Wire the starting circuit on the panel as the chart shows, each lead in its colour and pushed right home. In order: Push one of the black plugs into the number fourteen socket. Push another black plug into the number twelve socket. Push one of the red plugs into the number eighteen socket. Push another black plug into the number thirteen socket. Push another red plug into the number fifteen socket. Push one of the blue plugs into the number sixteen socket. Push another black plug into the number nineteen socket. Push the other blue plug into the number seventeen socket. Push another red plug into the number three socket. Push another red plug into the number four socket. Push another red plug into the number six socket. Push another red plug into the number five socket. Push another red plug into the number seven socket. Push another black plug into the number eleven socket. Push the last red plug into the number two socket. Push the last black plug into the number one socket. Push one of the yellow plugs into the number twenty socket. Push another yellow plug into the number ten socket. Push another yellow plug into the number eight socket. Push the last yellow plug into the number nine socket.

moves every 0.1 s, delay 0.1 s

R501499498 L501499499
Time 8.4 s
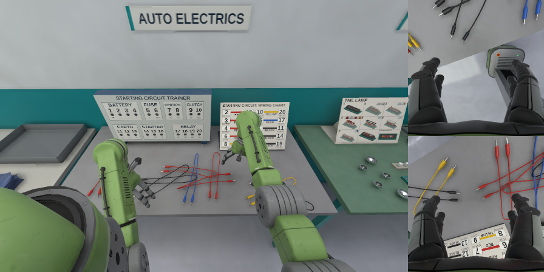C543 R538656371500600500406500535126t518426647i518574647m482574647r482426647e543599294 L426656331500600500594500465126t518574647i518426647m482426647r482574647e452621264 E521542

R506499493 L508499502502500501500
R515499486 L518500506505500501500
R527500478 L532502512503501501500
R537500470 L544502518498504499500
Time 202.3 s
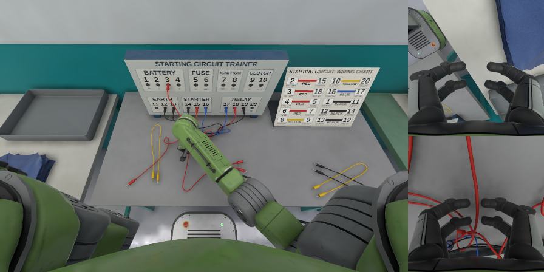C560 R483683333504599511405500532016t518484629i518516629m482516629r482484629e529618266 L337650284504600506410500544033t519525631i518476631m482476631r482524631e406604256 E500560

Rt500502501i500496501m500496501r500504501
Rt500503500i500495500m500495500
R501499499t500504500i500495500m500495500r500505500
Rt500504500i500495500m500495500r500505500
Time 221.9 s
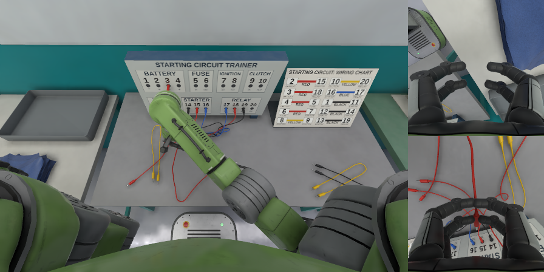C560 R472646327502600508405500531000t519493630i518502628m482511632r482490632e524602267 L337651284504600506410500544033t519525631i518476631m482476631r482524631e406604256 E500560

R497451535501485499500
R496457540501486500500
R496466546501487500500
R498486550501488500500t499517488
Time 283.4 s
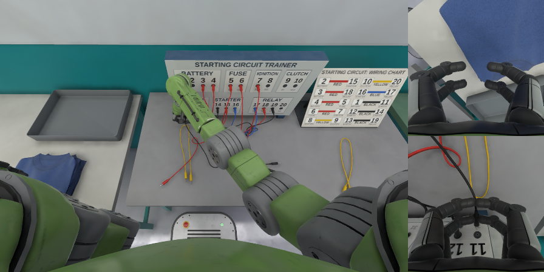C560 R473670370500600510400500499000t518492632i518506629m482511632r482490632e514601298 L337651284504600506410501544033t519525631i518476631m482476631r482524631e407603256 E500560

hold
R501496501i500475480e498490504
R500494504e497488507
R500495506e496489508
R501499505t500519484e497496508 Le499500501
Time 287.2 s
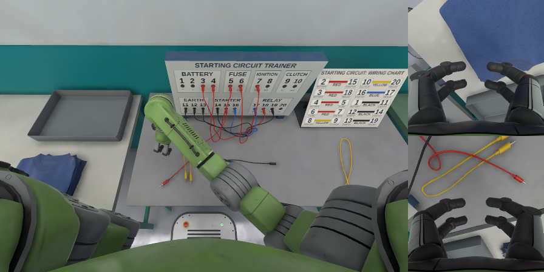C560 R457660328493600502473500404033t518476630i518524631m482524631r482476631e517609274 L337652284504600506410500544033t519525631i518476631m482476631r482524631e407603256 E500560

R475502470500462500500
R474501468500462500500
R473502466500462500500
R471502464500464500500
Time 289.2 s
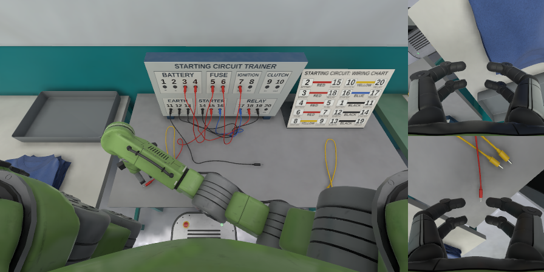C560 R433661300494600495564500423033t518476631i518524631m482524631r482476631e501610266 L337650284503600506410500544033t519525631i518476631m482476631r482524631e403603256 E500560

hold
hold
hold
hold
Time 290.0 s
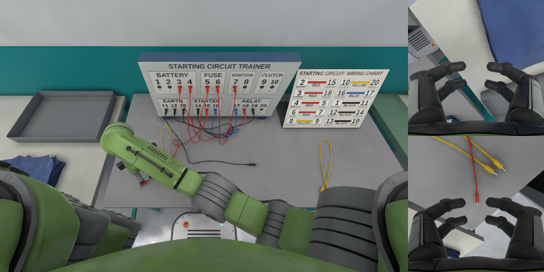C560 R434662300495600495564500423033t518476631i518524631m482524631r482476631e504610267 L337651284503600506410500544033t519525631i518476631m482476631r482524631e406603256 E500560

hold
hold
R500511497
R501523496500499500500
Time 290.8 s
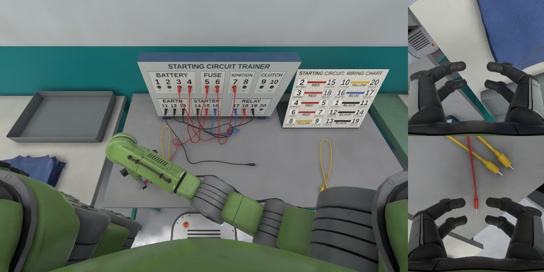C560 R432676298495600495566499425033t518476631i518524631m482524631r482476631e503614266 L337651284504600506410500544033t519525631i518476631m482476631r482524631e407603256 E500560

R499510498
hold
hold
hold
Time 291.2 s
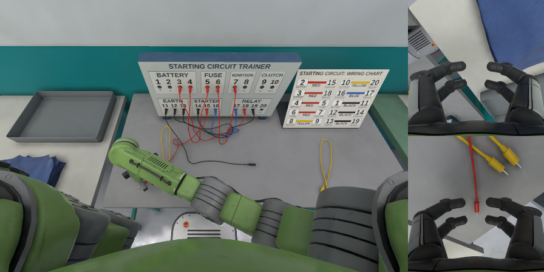C560 R432680298495600495566499425033t518476631i518524631m482524631r482476631e504616266 L337652284504600506410501544033t519525631i518476631m482476631r482524631e407603256 E500560

hold
hold
R502500499
hold
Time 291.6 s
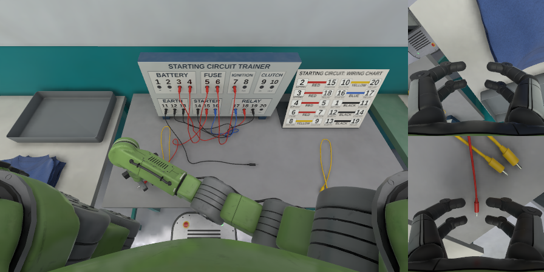C560 R432680298495600495566500425033t518476631i518524631m482524631r482476631e504616266 L337652284504600506410500544033t519525631i518476631m482476631r482524631e407603256 E500560

hold
hold
R502507500t500506500i500495500m500495500r500505500
R503515500501500500500
R503520500i500495500m500495500r500505500
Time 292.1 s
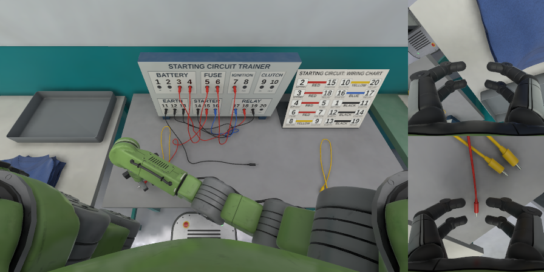C560 R432681298495600495566500425031t518477631i518524631m482524631r482476631e504616266 L337652284504600506410500544033t519525631i518476631m482476631r482524631e407603256 E500560

R502518499t500501499i500497498m500497498r500503498
R502516499t500505497i500490495m500491495r500509495
R502513499t500501500i500497500m500497500r500504500
R502510499t500502501i500498502m500498502
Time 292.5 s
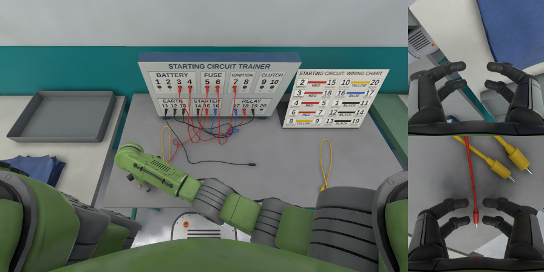C560 R433689298495600496566500425019t518482629i518517629m482517629r482483629e504618266 L337652284504600506410500544033t519525631i518476631m482476631r482524631e407603256 E500560

R501506499t500499501i500500501m500500501r500500501
R501503499t500506497i500491496m500491496r500509496
R501503499500501500500t500509495i500485492m500485492r500515492
Rt500508497i500487494r500512494
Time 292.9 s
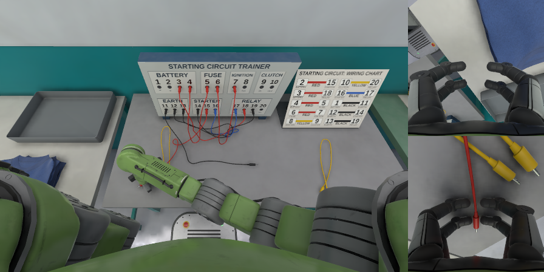C560 R433691299495600496566500425012t518485629i518513628m482513629r482487629e504619266 L337652284504600506410500544033t519525631i518476631m482476631r482524631e407603256 E500560

Rt500507498i500490496m500487494r500513494
Rt500511495i500483490m500478487r500522487
Rt500513493i500481487m500476484r500524484
Rt500513492i500481486m500475483r500525483
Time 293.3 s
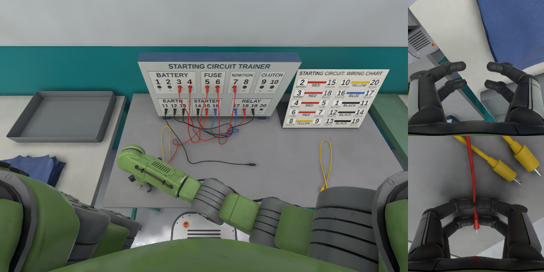C560 R433692298495600496565500424000t518492626i518505626m482511628r482489628e504619266 L337652284504600506410500544033t519525631i518476631m482476631r482524631e407603256 E500560

Rt500513492i500480486m500474483r500526483
hold
Rt500513492
Rm500473481
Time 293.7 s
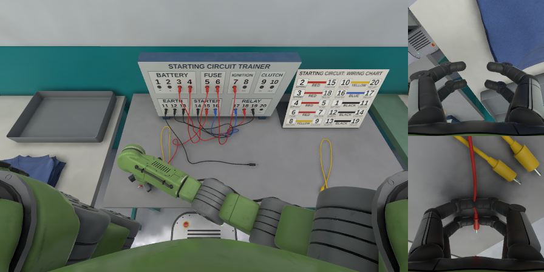C560 R433692299495600496565500424000t519493627i518504627m482510629r482490629e504619266 L337652284504600506410500544033t519525631i518476631m482476631r482524631e407603256 E500560

Rt500514491i500479485r500527481
R501499499
R501490499
R501477499500501500500i500478484
R502460500500509500500t499515490m500473480
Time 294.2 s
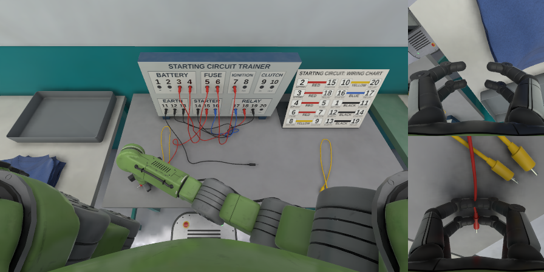C560 R433689298495600496565500424000t519493628i518504628m482510629r482490629e504619266 L337652284504600506410501544033t519525631i518476631m482476631r482524631e407603256 E500560

R504451503500518500500i500478483
R509447511500528500500m500472480
R513449520500534500500r500528480
R517455527499538500500t501514490
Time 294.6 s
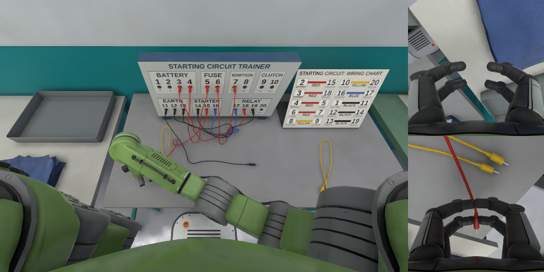C560 R435670302493600498541501409000t518494628i518504628m482510630r482490630e507614265 L337652284504600506410501544033t519525631i518476631m482476631r482524631e407603256 E500560

R518461530499539500500m500472479r500528479
R519466530499539500500
R518466530500538500500
R518467528500538500500
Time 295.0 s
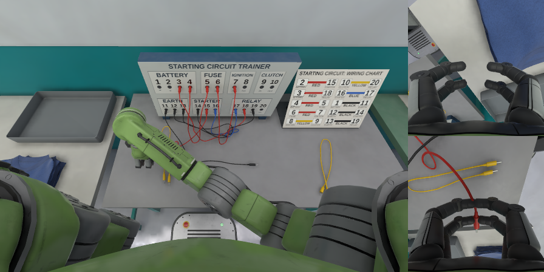C560 R442655314492600501487500401000t519494628i518504628m482510630r482490630e509607269 L337652284504600506410501544033t519525631i518476631m482476631r482524631e407603256 E500560

R518468527501538500500
R518468528501538500500
R517467528500538500500
R518466529500538500500i500478483
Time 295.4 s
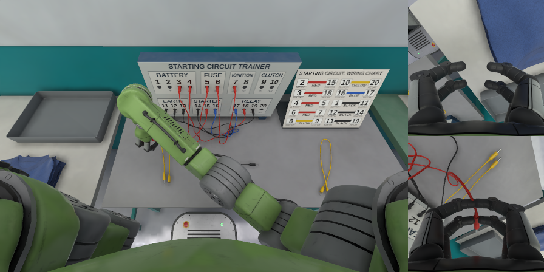C560 R448642326493600506438500421000t519494628i518504628m482510630r482490630e511599273 L337652284504600506410500544033t519525631i518476631m482476631r482524631e407603256 E500560

R519467530501538500500
R519468535501538500500t500515490
R518471540501537500500
R515485548501535500500e492481532 Le499499500
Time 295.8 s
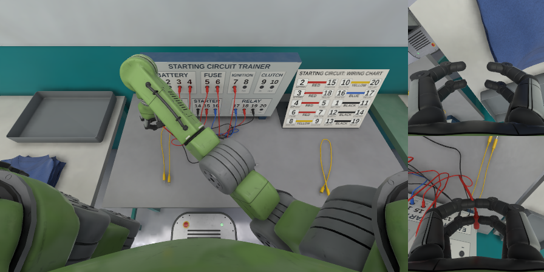C560 R455629340497600509407500464000t519494628i518504628m482510630r482490630e510587280 L337652284504600506410500544033t519525631i518476631m482476631r482524631e407603256 E500560

R511501552501531501500
R506513548501519501500
R503514540
R501510528
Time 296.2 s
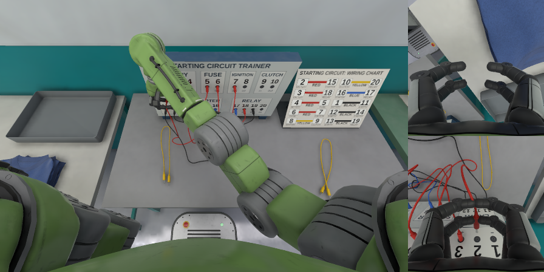C560 R459629360500600509400500499000t519494628i518504628m482510630r482490630e507580293 L337651284504600506410500544033t519525631i518476631m482476631r482524631e407602256 E500560

R501504518
R501501508t500515489
R501500502
hold
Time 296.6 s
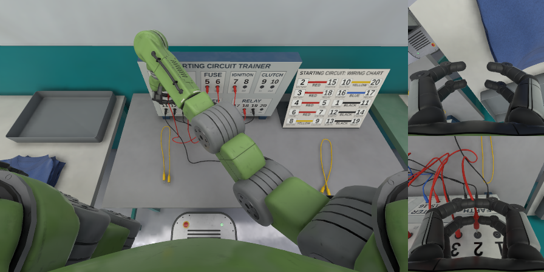C560 R459631367500600510400500499000t519494628i518504628m482510630r482490630e505578299 L337651284504600506410500544033t519525631i518476631m482476631r482524631e407602256 E500560

Rm500471478
Re497505502
Re498505502 Le499499501
hold
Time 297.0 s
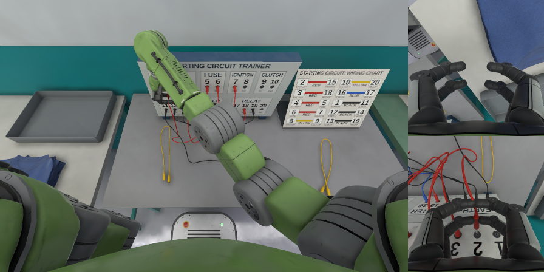C560 R459631367500599510400500499000t519494628i518504628m482510630r482490630e505579299 L337651284504600506410500544033t519525631i518476631m482476631r482524631e407602256 E500560

hold
hold
R501501501
R500502504
R500501506
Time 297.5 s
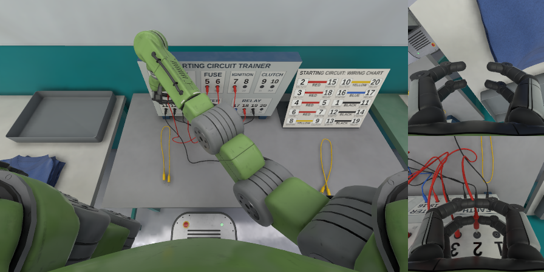C560 R459631368500599510400500499000t519494628i518504628m482510630r482490630e505580300 L337651284504600506410500544033t519525631i518476631m482476631r482524631e407602256 E500560

R500499506500500500500
R501499507
R502498508
R502497505
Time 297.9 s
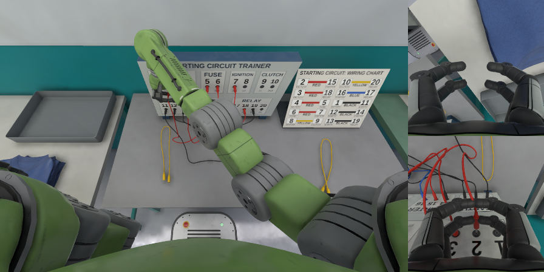C560 R458632371500600510400500499000t519494628i518504628m482510630r482490630e504578302 L337651284504600506410500544033t519525631i518476631m482476631r482524631e407602256 E500560

hold
hold
hold
R501498500r500529478
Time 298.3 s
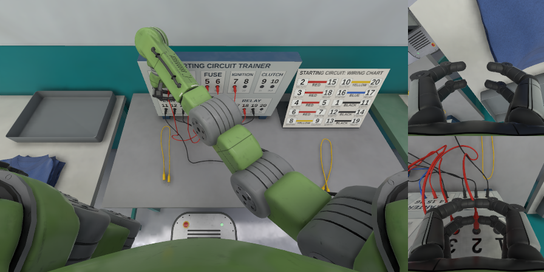C560 R458632372500600510400500499000t519494628i518504628m482510630r482490630e504577304 L337651284504600506410500544033t519525631i518476631m482476631r482524631e407602256 E500560

R501497503
R501496506
R502496509
R501497510
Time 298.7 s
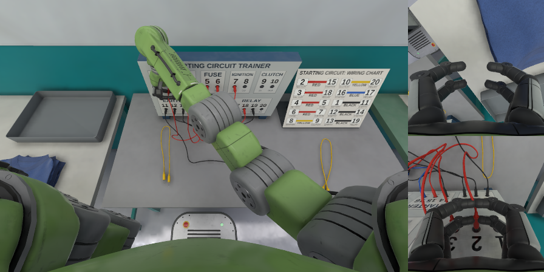C560 R458631374500600509400500499000t519494628i518504628m482510631r482490631e503576305 L337651284504600507410500544033t519525631i518476631m482476631r482524631e407602256 E500560

R502498509
R502498508e498499505 Le499499500
Re499501502
hold
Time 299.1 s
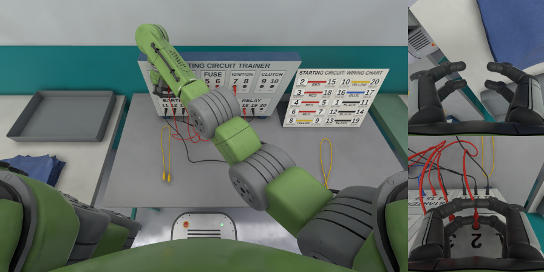C560 R458631376500600510400500499000t519494628i518504628m482510631r482490631e503574308 L337651285504600507410500544033t519525631i518476631m482476631r482524631e407601257 E500560

hold
hold
R502498502t500513491i500480485m500474480r500527480 L510499509500501500500
R502498500t500504496i500492494m500485490r500515490 L521498518500502500500
R502498499t500494501i500506501m500500498r500500498 L534497527500503500500
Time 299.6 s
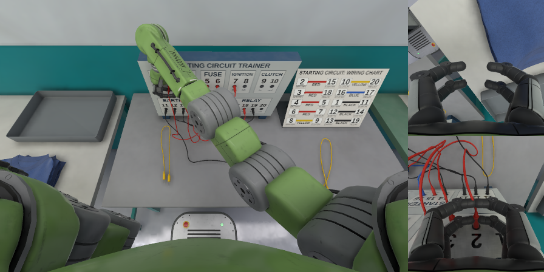C560 R458631376500599510400500499000t519494628i518504628m482510631r482490631e503575308 L338651286504600507411500545033t519525631i518476631m482476631r482524631e408601257 E500560

R502497497t500490503i500512503m500506500r500494500 L542495532500504500500
R502492490t499490503i500514504m500507500 L547495537500505500500
R501485480i500511503m500506500r500494500 L550495540500506500500
R501479467t500499500i500504501m500503500r500498500 L551495540500507499500
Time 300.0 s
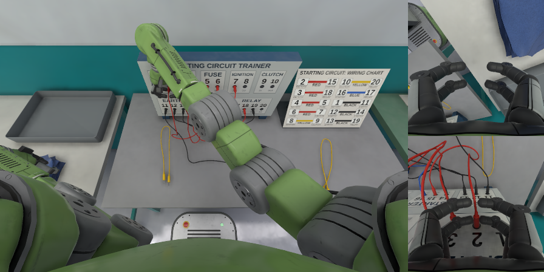C560 R458629374500599510400500499012t519485631i518513630m482514631r482486631e504576304 L353649298503600506413500549033t519525631i518476631m482476631r482524631e418603258 E500560

R502478455500501500500i500500499m500501500e506507471 L552495539500507499500
R508482445i500498499m500499500r500501500e511511465 L552495540501507499500
R517488444499502499500i500499500e518512464 L552495540501507499500
R536493458498503499500 L552495542501508499500e512503513
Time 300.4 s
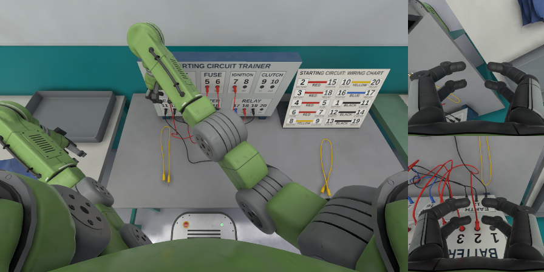C560 R459622358499599511400499500017t519484631i518517630m482517631r482483631e507580292 L373648315504600505418500558033t519525631i518476631m482476631r482524631e427605261 E500560

R553496475498504499500t500497500i500503500m500503500r500497500 L552495542500508500500e510503515
R563498491501504501500t500492500i500508500m500508500r500492500e521502489 L552495543500508500500e510503518
R566499499505503503500r500492500 L552494542501509500500
R567500501508503504500 L552492540504509500500
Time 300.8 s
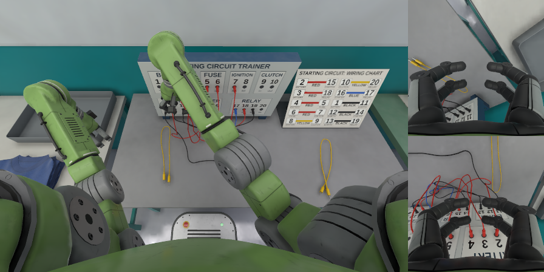C560 R477619347499599512400499504022t519481631i518519631m482519631r482481631e520585281 L394646333504600504425500566033t519525631i518476631m482476631r482524631e432605268 E500560

R567500500509504504500 L551486537507509501500
R566499500507505501500 L548476532510509502500
R567500501505505499500 L545464528512509502500
R566500502506505499500 L541455521513509502500
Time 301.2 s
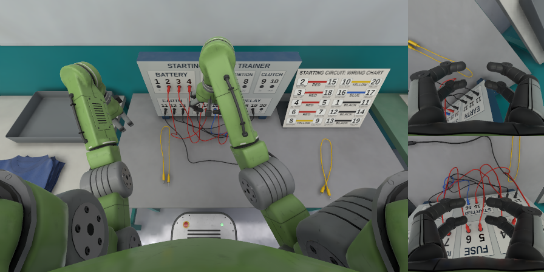C560 R504619348494597524401492509032t519476631i518524631m482524631r482476631e534597271 L414641349503599511434493575033t519525631i518476631m482476631r482524631e437605273 E500560

R566501503509505499500 L538452511512509502500
R565500502507505498500 L541459494512509501500
R565500502502505496500 L546472478512509500500
R565502502495505496500 L552492469508510499500
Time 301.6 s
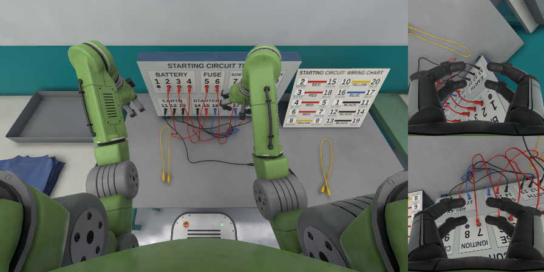C560 R530619350496594534401491514033t519476631i518524631m482524631r482476631e543604266 L430623354502596528445478580033t519525631i518476631m482476631r482524631e442603272 E500560

R564507503491505496500 L555507469502510498500
R562515505489505497500 L556518474494510498500e512510484
R560523505489505498500 L558522479489509498500
R558529503489505500500 L559523482488509499500
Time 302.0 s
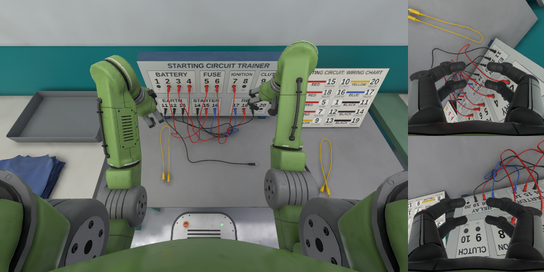C560 R556622352502597524402497521033t519476631i518524631m482524631r482476631e549600272 L452623344507594532456474586033t519525631i518476631m482476631r482524631e448608261 E500560

R556530498489505501500 L559523482488509499500
R557527490492505501500 L559522480488509501500
R558522482496505500500 L560522480488509502500
R557516475498505499500 L560521480489509503500
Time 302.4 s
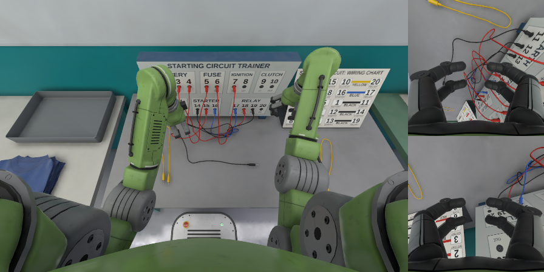C560 R579634351502600509404499528033t519476631i518524631m482524631r482476631e557600276 L477633335510598515467489594033t519525631i518476631m482476631r482524631e453608260 E500560

R556511470499505499500 L559521481491509502500
R555509468500505499500e510504494 L558522481495508501500e521503508
R554508467500504499500 L558523481498508500500e520504504
R552508464500504500500 L558524480500507499500
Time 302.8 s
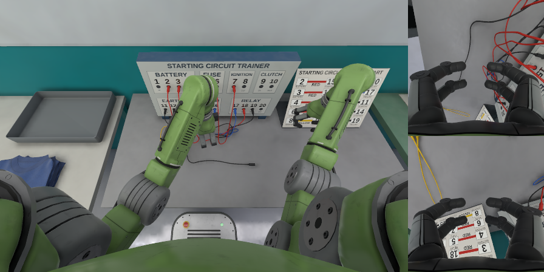C560 R602640341502600507406500534033t519476631i518524631m482524631r482476631e564603273 L501642328506600502479500598033t519525631i518476631m482476631r482524631e461607265 E500560

R550507461500504499500 L557525481500507499500
R547506458500504499500 L555529482500507499500
R544507455499504499500 L551535483500506499500
R541507452499504499500 L546542485500506498500
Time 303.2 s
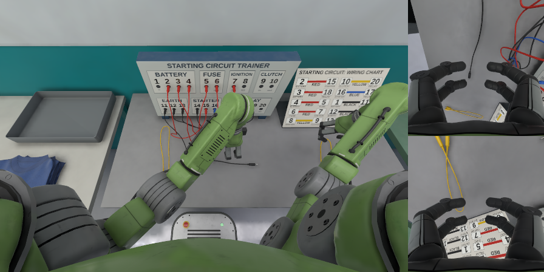C560 R624643326502600507408499539033t519476631i518524631m482524631r482476631e571605269 L525652321505600500489500599033t519525631i518476631m482476631r482524631e471611267 E500560

R539507450499504499500 L540546488501505498500
R538507449500504500500 L533545494501504498500
R538507451500503500500 L525539500501503498500
R536506453499503499500 L517530505
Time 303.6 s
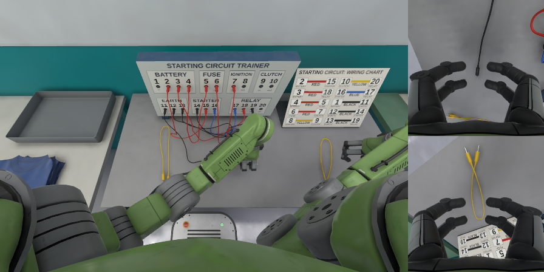C560 R640646306502600507410499544033t519476631i518524631m482524631r482476631e577607263 L542670317505600500497500600033t519525631i518476631m482476631r482524631e479618268 E500560

R532506458499502499500 L510520506
R525504466 L504510505
R518502475500501499500
R509500486
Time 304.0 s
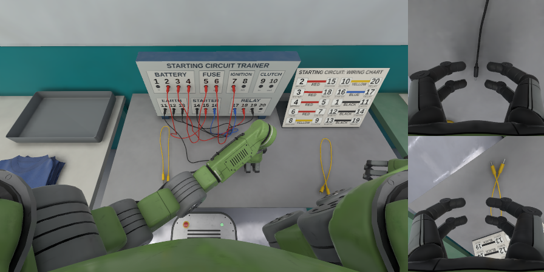C560 R654649289502600507412499547033t519476631i518524631m482524631r482476631e583608258 L547679318506600500498500600033t519525631i518476631m482476631r482524631e482619270 E500560

hold
R499499499
hold
hold
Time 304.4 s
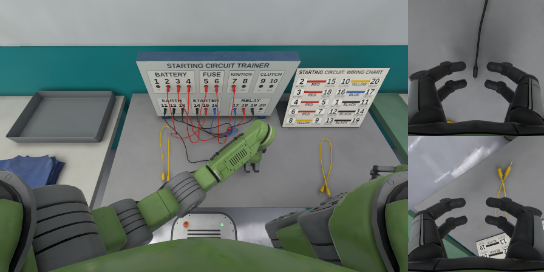C560 R657650286503600506412500548033t519476631i518524631m482524631r482476631e585608257 L547679319507600500498500600033t519525631i518476631m482476631r482524631e482619270 E500560

hold
R498499499
R497498499
hold
R498499499
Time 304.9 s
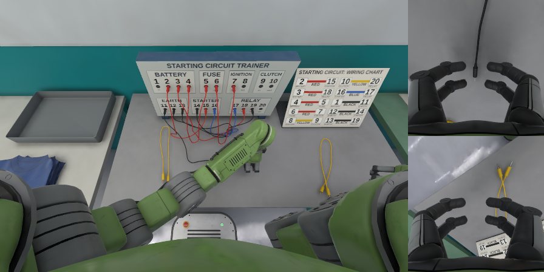C560 R657650286503600506412500548033t519476631i518524631m482524631r482476631e585609257 L547679319507600500498500600033t519525631i518476631m482476631r482524631e482619270 E500560

hold
hold
L499508499500501500500t500494500i500505500m500505500r500495500e501496501
L499516499500502500500e501498501
